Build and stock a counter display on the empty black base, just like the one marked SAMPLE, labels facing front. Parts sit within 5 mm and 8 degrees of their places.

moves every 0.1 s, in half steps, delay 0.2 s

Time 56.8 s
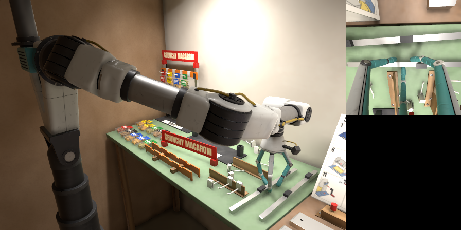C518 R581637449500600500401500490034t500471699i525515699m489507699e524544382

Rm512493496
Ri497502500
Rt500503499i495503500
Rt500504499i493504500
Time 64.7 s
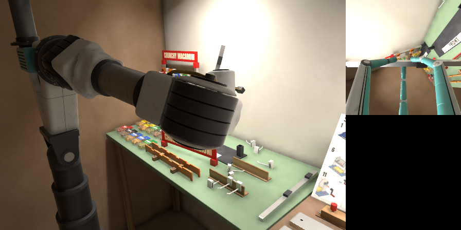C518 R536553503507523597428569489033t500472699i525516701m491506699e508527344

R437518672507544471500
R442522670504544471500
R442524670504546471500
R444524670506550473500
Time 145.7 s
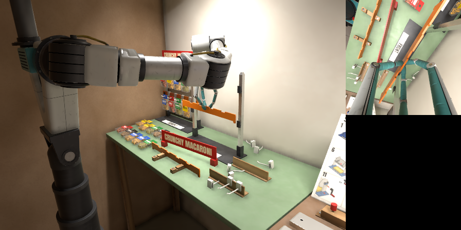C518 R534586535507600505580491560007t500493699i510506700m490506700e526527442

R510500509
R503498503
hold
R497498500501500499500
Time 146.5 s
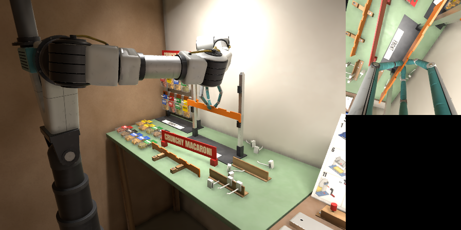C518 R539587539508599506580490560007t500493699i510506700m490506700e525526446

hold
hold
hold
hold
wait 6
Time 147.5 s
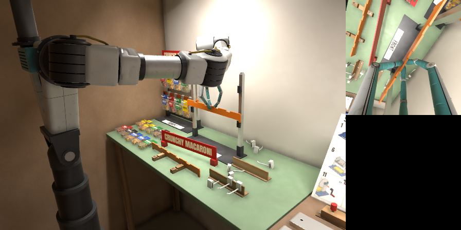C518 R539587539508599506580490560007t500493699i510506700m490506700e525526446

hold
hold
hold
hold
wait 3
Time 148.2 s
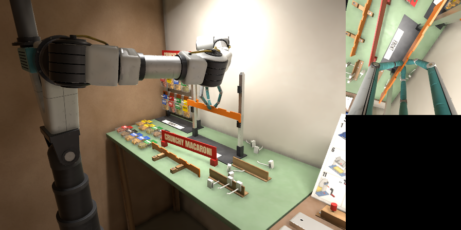C518 R539587539508599507580490560007t500493699i510506700m490506700e525526446

hold
hold
hold
hold
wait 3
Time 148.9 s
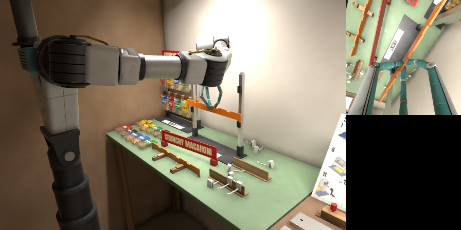C518 R539587539508599507580490560007t500493699i510506700m490506700e525526446

hold
hold
hold
hold
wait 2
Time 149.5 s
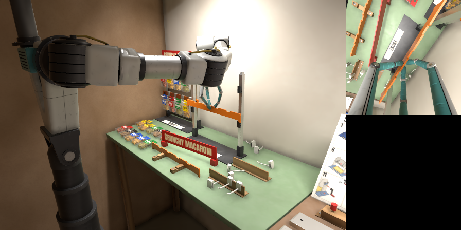C518 R539587539508599507580490560007t500493699i510506700m490506700e525526446

hold
hold
hold
hold
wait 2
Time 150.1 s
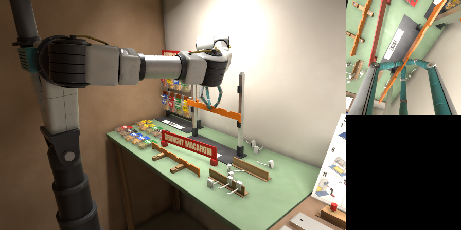C518 R539587539508599507580490560007t500493699i510506700m490506700e525526446

hold
hold
hold
hold
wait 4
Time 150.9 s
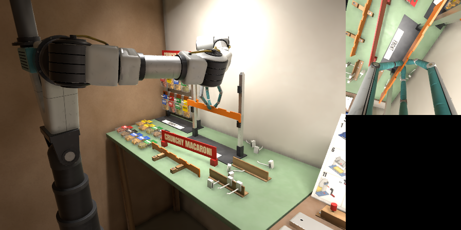C518 R539587539508599507580490560007t500493699i510506700m490506700e525526446

hold
hold
hold
hold
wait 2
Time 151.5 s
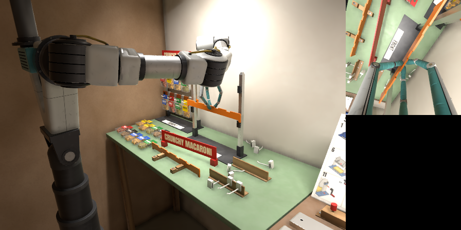C518 R539587539508599507580490560007t500493699i510506700m490506700e525526446

hold
hold
hold
hold
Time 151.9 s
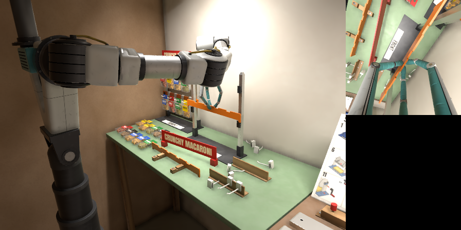C518 R539587539508599507580490560007t500493699i510506700m490506700e525526446

hold
hold
hold
hold
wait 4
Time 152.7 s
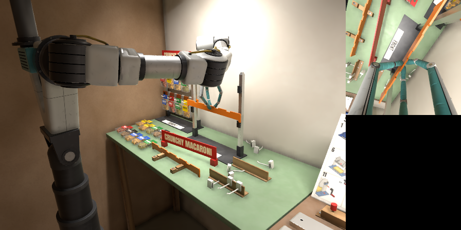C518 R539587539508599507580490560007t500493699i510506700m490506700e525526446

hold
hold
hold
hold
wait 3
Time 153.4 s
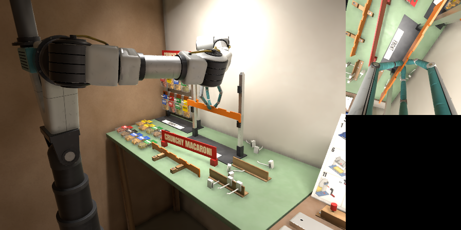C518 R539587539508599507580490560007t500493699i510506700m490506700e525526446

hold
hold
hold
hold
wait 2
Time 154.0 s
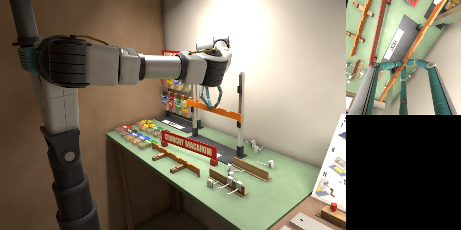C518 R539587539508599507580490560007t500493699i510506700m490506700e525526446

hold
hold
R509500508
R518502516
R521504519497500500500
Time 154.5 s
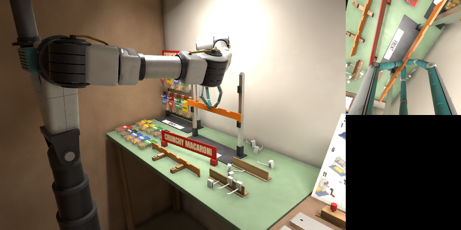C518 R539587539508599507580490560007t500493699i510506700m490506700e525526446

R515506513
R506508508
R501512501
R497520500501500499500
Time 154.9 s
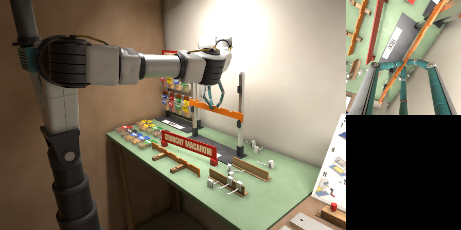C518 R542588541507600506580491560007t500493699i510506700m490506700e523526449

R497530500
R496534499
R496532499
R496522499
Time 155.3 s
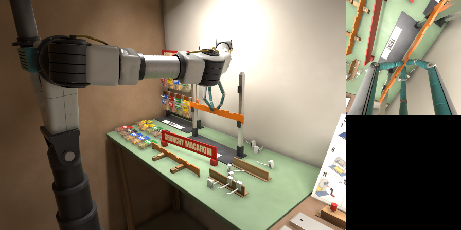C518 R543591541508600506580490560007t500493699i510506700m490506700e523527449

R496512499
hold
hold
R497500500
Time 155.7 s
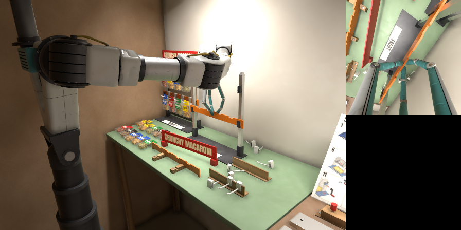C518 R543596541508600506580490560007t500493699i510506700m490506700e523529449

hold
hold
hold
hold
hold
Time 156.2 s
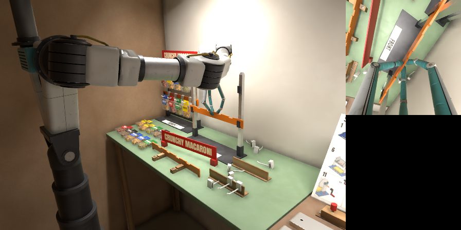C518 R542596541508600506580490560007t500493699i510506700m490506700e523529448

hold
hold
hold
hold
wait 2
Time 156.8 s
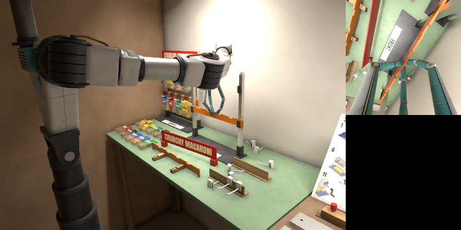C518 R542596541508600506580490560007t500493699i510506700m490506700e523529448

hold
hold
hold
hold
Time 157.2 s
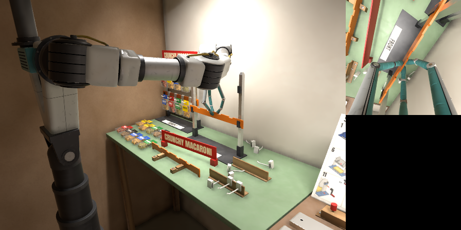C518 R542596541508600506580490560007t500493699i510506700m490506700e523529448

hold
Rt500497499i505503500m495503500
Ri504502499m496502499
Rt500497499i504502499m496502499
Rt500497499i505503500m494503500
Rt500494500i503502501m496502501
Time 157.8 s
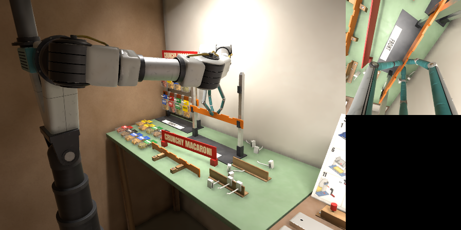C518 R543596541508600506580490560013t500491698i513508699m488508699e523529448

Rt500493501
Rt500492501i501500500
Rt500492501
Rt500492501
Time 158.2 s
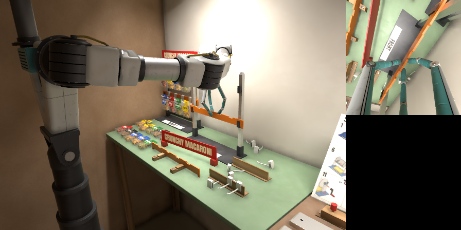C518 R542596541508600506580490560024t500484698i517510700m483510700e523529448

Rt500492501
Rt500492500
Rt500495500
hold
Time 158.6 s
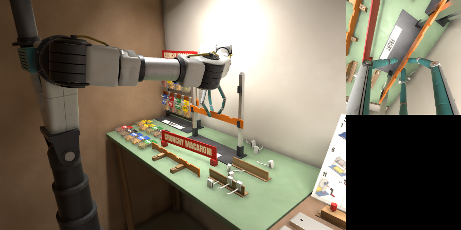C518 R542596541508600506580490560032t500474700i517510699m483510700e523529448

hold
hold
hold
hold
hold
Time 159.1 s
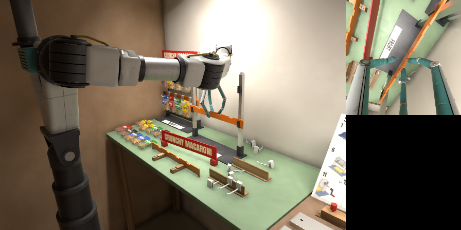C518 R543596541508600506580490560035t500469700i517510699m483510700e523529448

hold
hold
hold
hold
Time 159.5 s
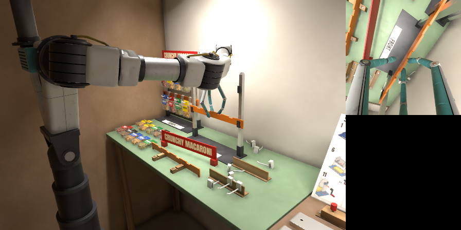C518 R543596541508600506580490560035t500469700i517510699m483510700e523529448

hold
hold
hold
hold
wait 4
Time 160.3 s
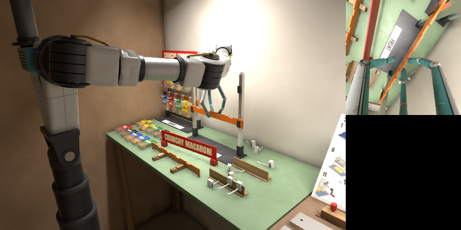C518 R543596541508600506580490560035t500469700i517510699m483510700e523529448

hold
hold
hold
hold
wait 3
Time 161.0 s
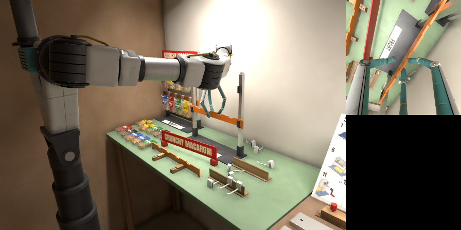C518 R542596541508600506580490560035t500469700i517510699m483510700e523529448

hold
hold
hold
hold
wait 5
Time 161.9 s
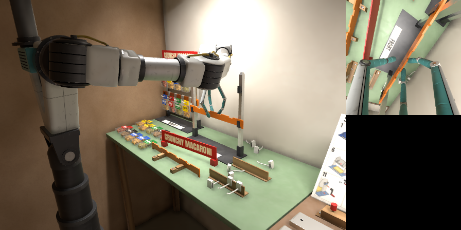C518 R543596541508600506580490560035t500469700i517510699m483510700e523529448

hold
hold
hold
hold
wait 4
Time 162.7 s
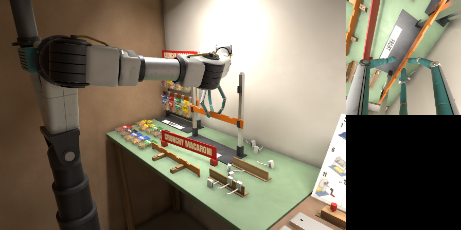C518 R543596541508600506580490560035t500469700i517510699m483510700e523529448

hold
hold
hold
hold
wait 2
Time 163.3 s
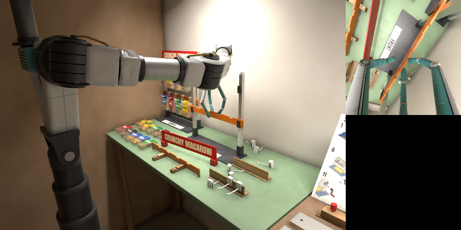C518 R542596541508600506580490560035t500469700i517510699m483510700e523529448

hold
R497474500
R499448501
R497426500
R494422495e503474503
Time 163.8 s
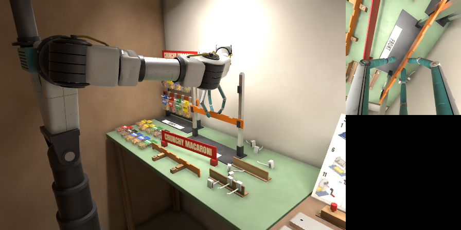C518 R542596541508600506580490560035t500469700i517510699m483510700e523529448

R489430485497500500500e504480496
R486446474e509484484
R479462454494500500500e515490468
R471476434493500499500
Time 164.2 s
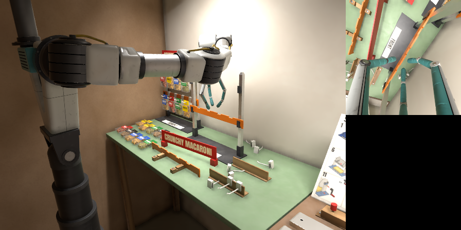C518 R542585540508600506580490560035t500469700i517510699m483510700e524525448

R461490406490500499500
R454500384487500499500e529506411
R451514363486500501500e531498393
R449528353483500501500e529488384
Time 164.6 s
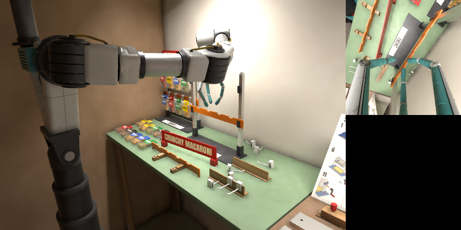C518 R539580531509600503580491560035t500469700i517510699m483510700e527524441

R455544347483500501500e523494381
R459558345482500502500e516504380
R464566348482500502500
R467574350482500502500
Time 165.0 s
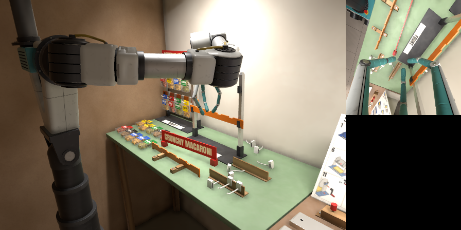C518 R532584509509599496579495561035t500469700i517510699m483510700e531523424

R475584357483500501500
R481594365483500501500
R492606377483500501500
R498608391483500501500
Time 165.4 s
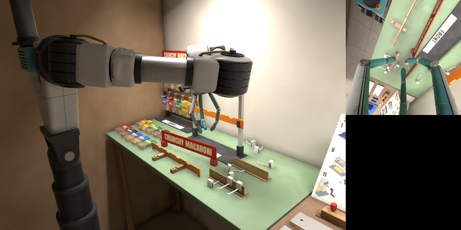C518 R527595484509599487579501561035t500469700i517510699m483510700e532526406

R502606411486500501500
R506598430
R506582452494500500500
R503562470
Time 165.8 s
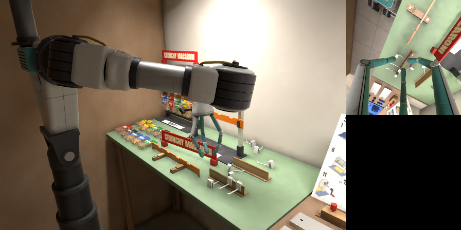C518 R527612466509597479579506561035t500469700i517510699m483510700e530531394

R501538484
R498520493
hold
hold
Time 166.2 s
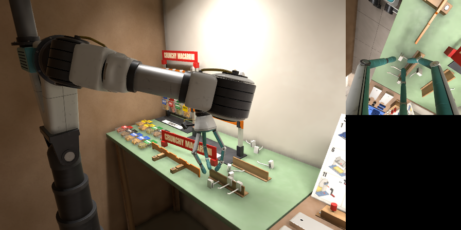C518 R528624459508597476579508560035t500469700i517510699m483510700e529535390

hold
hold
hold
hold
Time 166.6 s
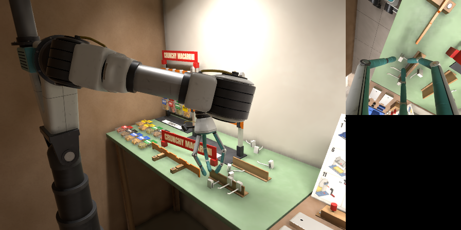C518 R528625459508597476579508560035t500469700i517510699m483510700e529535390

hold
hold
hold
hold
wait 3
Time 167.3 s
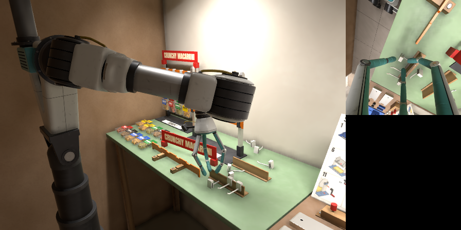C518 R528625459508597476579508560035t500469700i517510699m483510700e529535390

hold
hold
hold
hold
hold
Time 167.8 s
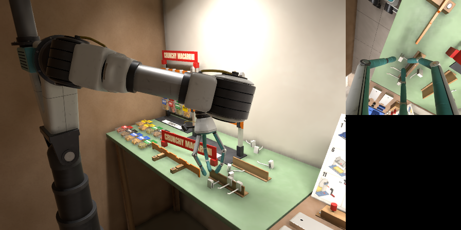C518 R528625459508597476579508560035t500469700i517510699m483510700e529535390

hold
hold
hold
hold
hold
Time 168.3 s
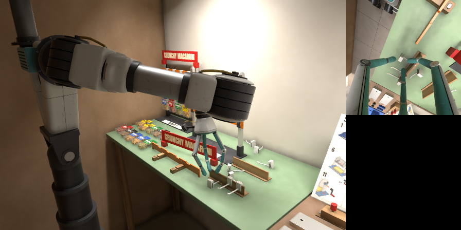C518 R528625459508597476579508560035t500469700i517510699m483510700e529535390

hold
hold
hold
hold
hold
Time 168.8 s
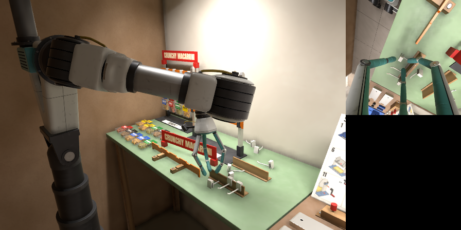C518 R528625459508597476579508560035t500469700i517510699m483510700e529535390

hold
hold
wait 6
R497512497
R498526493
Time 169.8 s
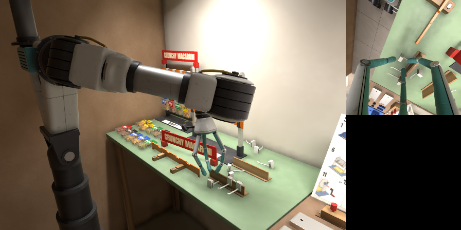C518 R528625459508597476579508560035t500469700i517510699m483510700e529535390

R498540490
R499542489
R499538489
R500532492
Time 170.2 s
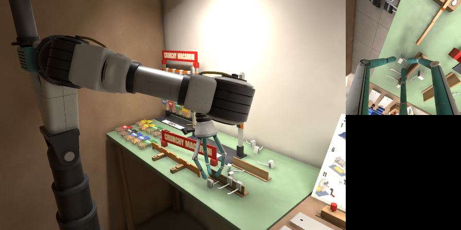C518 R528629458508597476579508560035t500469700i517510699m483510700e529536389

R498520493
hold
hold
hold
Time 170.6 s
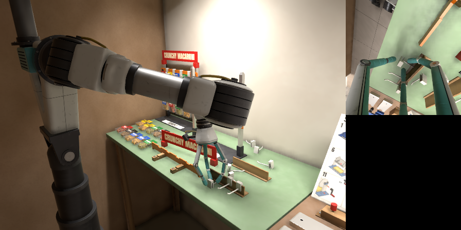C518 R528634457508597476579508560035t500469700i517510699m483510700e528538389

R497498500
hold
hold
hold
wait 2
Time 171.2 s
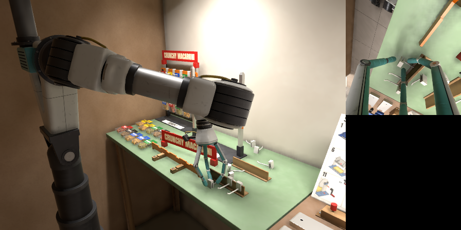C518 R528634456508597476579508560035t500469700i517510699m483510700e528538389

hold
hold
hold
hold
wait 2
